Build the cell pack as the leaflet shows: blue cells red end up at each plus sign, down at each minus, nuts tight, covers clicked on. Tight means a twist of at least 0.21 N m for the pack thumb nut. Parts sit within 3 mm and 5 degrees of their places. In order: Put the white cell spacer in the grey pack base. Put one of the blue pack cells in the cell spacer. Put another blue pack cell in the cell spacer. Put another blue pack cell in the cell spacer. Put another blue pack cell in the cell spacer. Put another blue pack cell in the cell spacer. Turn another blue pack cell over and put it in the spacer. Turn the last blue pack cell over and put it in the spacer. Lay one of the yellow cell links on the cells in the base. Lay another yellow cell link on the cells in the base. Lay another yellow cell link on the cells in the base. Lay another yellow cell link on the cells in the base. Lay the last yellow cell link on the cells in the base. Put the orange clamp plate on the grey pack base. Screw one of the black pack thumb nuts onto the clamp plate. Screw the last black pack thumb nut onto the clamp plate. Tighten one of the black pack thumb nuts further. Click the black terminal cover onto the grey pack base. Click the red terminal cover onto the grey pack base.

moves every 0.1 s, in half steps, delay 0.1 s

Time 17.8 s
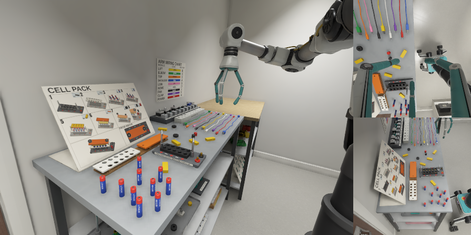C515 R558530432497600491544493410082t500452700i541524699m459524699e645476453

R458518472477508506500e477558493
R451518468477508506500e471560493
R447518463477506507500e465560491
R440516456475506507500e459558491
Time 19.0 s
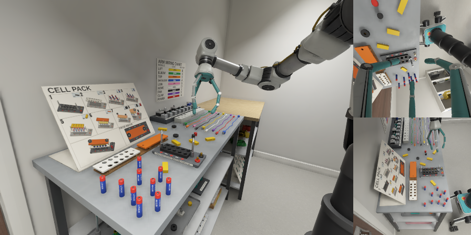C515 R525535407491587452541460418082t500452700i541524699m459524699e617500450

R404478410487488500500e387492492
R407474408492486500500e383480491
R411470410495486496500e382466489
R414468413499486496500e381454486
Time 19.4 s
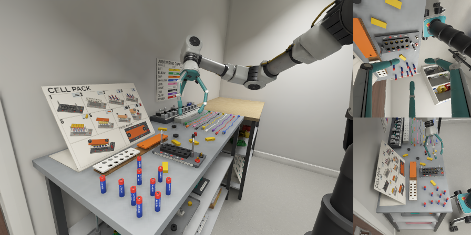C515 R510532393496584446547454424082t500452700i541524699m459524699e598500448

R417464416503486497500e384446483
R422464421509486497500e387436480
R426462427513488498500e392426477
R433462433516490496500e399416475
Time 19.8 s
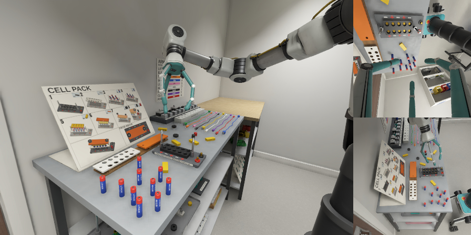C515 R495526379503586448552454428082t500452700i541524699m459524699e573489444

R436462443520492498500e410408474
R441462453521494498500e413404469
R445462462525496499500e424400468
R448462471527498500500e435400467
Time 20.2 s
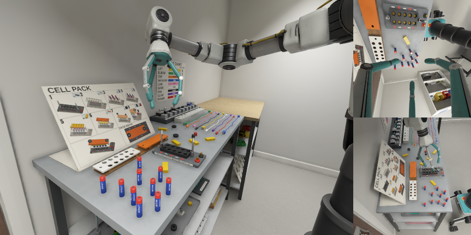C515 R485521372507591458554462425082t500452700i541524699m459524699e558474440

R450460480527500500500e438400462
R453460490529502503500e449400463
R455460497529502503500
R459460504528504504500e467406465
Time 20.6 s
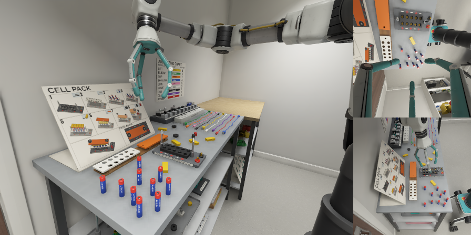C515 R478516370507595471554472421082t500452700i541524699m459524699e551462435

R462458507528504504500e473410465
R465458512525506506500e479412466
R468458515524506505500e485424468
R472462516522506505500e489430469
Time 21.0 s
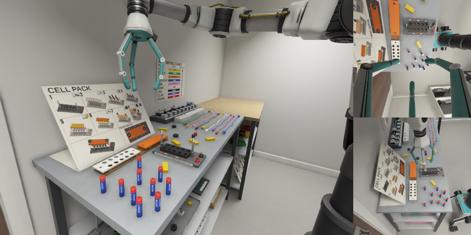C515 R472511373504599485553485416082t500452700i541524699m459524699e545447429

R476464518519506506500e491442474
R479468514517506505500e494452477
R484472512515506505500e497464482
R489476509511504504500e496470484
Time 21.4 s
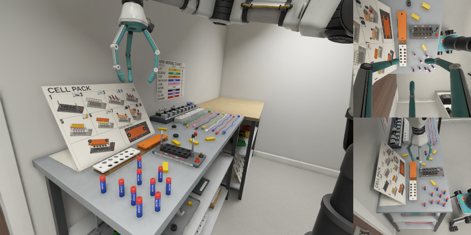C515 R467505377501600496550496413082t500452700i541524699m459524699e544435423

R492482506508502502500
hold
hold
R501496498502500501500
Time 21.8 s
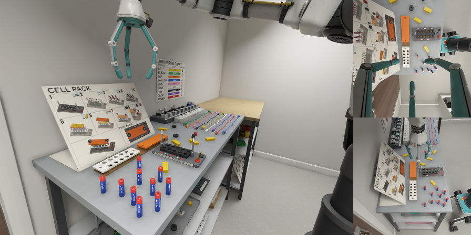C515 R466503379500600499549499413082t500452700i541524699m459524699e543432422

hold
hold
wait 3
R503498497
R505498497
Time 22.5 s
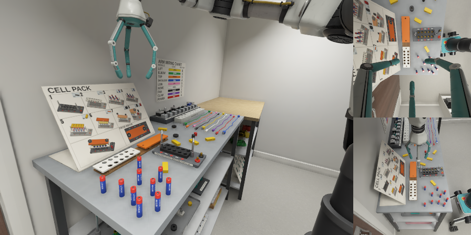C515 R465503379500600500549500413082t500452700i541524699m459524699e543432422

hold
hold
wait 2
R501504496
R501514496e499526504
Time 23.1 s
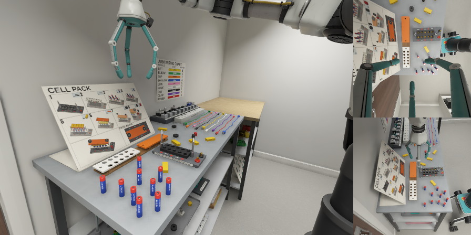C515 R466503379500600500549500413082t500452700i541524699m459524699e544432422

R503528497e498544506
R503542497e496562507
R501554498e496568507
R501560498e496572507
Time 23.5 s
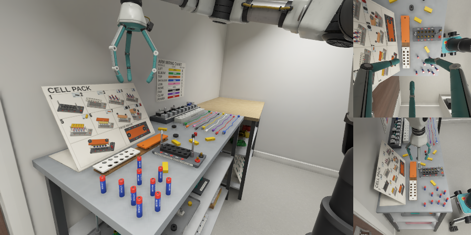C515 R466508379500600500549500413082t500452700i541524699m459524699e543440423

R501562498e496574507
R501562496e496574507
R501560496e494574506
R501560496e495574509
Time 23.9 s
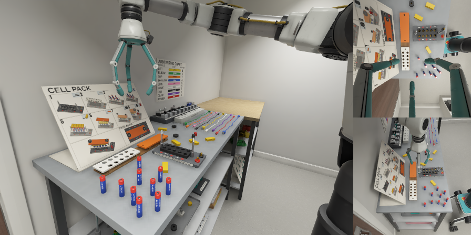C515 R466517379500600500549500413082t500452700i541524699m459524699e543448424

R501556498e493572508
R501556498e493568508
R501552496e493564508
R501548496e494558506
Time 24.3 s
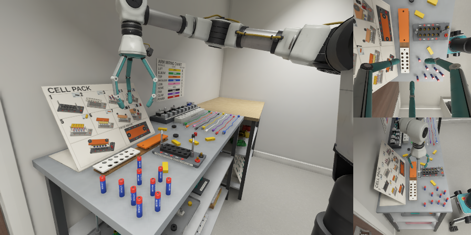C515 R466528379500600500549500413082t500452700i541524699m459524699e541462425

R501548496e493560508
R501554498e491568510
R501554498e490570512
R501556498e490570514
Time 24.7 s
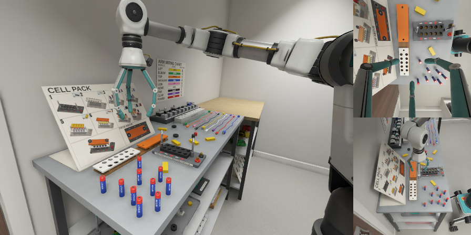C515 R466535379500600500549500413082t500452700i541524699m459524699e541469426

R503554497e490572514
R503554497e490570514
R501548496e490566514
R503544497e488566513
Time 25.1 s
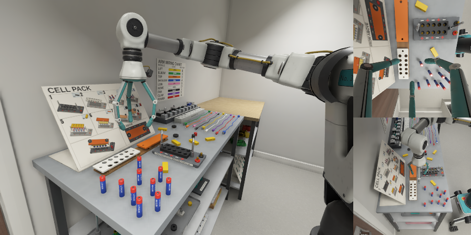C515 R466544379500600500549500413082t500452700i541524699m459524699e539480428

R503534497e488562513
R503522497e489550509
hold
hold
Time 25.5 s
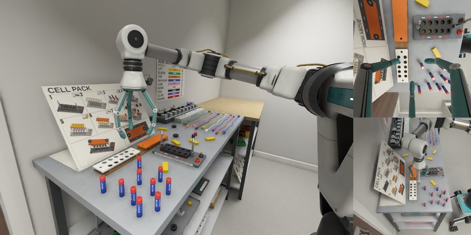C515 R466551379500600500549500413082t500452700i541524699m459524699e537490430

R501498496
hold
hold
hold
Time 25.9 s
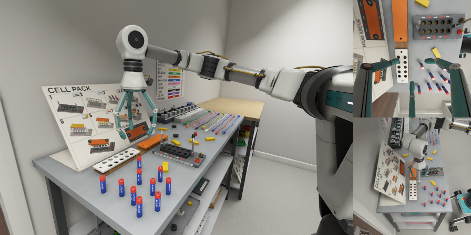C515 R466551379500600500549500413082t500452700i541524699m459524699e537491430

R485512487
R464528474
R436552457
R415568444
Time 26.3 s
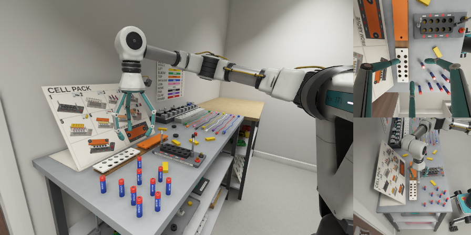C515 R463554377500600500549500413082t500452700i541524699m459524699e533492426

R408576438
R409576441
R431568453501502503500
R455554469
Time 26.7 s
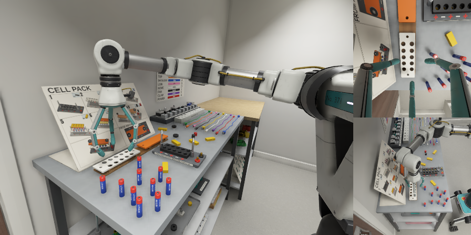C515 R450564369501600500549499413082t500452700i541524699m459524699e525497416

R478534485
hold
hold
hold
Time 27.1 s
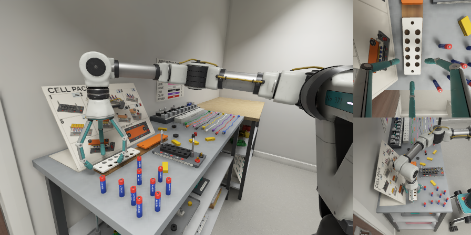C515 R444571365500600500548500412082t500452700i541524699m459524699e521501410

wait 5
R503500499
R504502499
R506504500498498499500
R507506498
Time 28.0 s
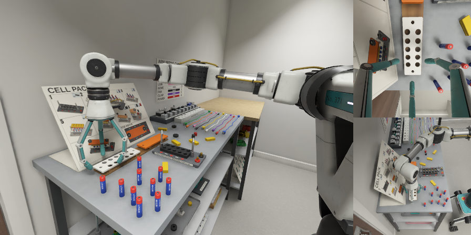C515 R444572365500600500548500412082t500452700i541524699m459524699e521501410

R505508497
R503510497500500500500
R501512496
R501514498
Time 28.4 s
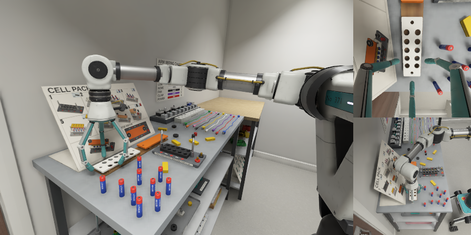C515 R445573365500600499549499413082t500452700i541524699m459524699e522502411

R501514498
R501512498
R501512498
R501512498
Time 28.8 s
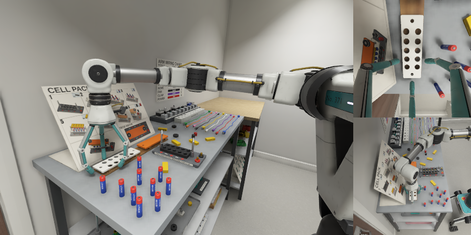C515 R444576366500600499549499413082t500452700i541524699m459524699e522503411

R501514496
R503514497
R503514497
R503512499
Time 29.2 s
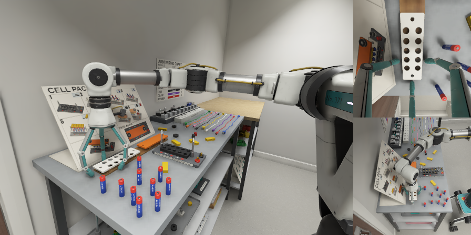C515 R444578365500600499549499413082t500452700i541524699m459524699e521504411

R501512498
R501498498
hold
hold
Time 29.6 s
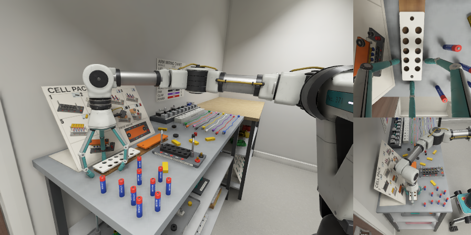C515 R444579365500600500549500413082t500452700i541524699m459524699e521505411

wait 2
Rt500500499
R503492499
R503482499
R501476498
